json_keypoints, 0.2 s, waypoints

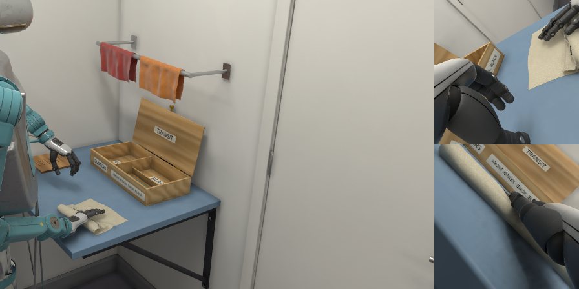R 297 14 760, 36 24 -90, 76 49 43, 30, tips 56 104 74, 27 144 97, 5 154 102. L 297 283 888, 11 -9 -99, -77 62 -14, 44, tips 15 -17 124, 21 -76 126, 4 -77 125. Base. Camera -52 -1382 1675, 49 80 -36, 87 -49 9
{"right": {"points": [254.0, -14.9, 868.3, 277.9, 2.1, 749.3, 315.7, 26.5, 770.7], "thumb": [55.7, 103.7, 74.2], "index": [26.9, 143.5, 96.8], "middle": [4.6, 153.5, 101.5]}, "left": {"points": [283.9, 293.3, 1006.6, 272.5, 302.7, 883.3, 322.0, 262.8, 892.4], "thumb": [14.9, -17.3, 124.4], "index": [21.0, -76.5, 125.6], "middle": [3.9, -76.6, 125.3]}, "base": [0.0, 0.0, 0.000]}

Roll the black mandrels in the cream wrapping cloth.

{"right": {"points": [259.8, -11.3, 865.7, 282.4, 3.4, 746.0, 321.9, 29.1, 767.9], "thumb": [57.2, 101.5, 76.7], "index": [26.6, 143.6, 96.3], "middle": [4.8, 153.0, 101.4]}, "left": {"points": [284.2, 293.4, 1006.5, 272.6, 302.9, 883.2, 322.5, 262.7, 892.3], "thumb": [14.9, -17.3, 124.7], "index": [20.9, -76.9, 125.6], "middle": [4.0, -77.0, 125.1]}}
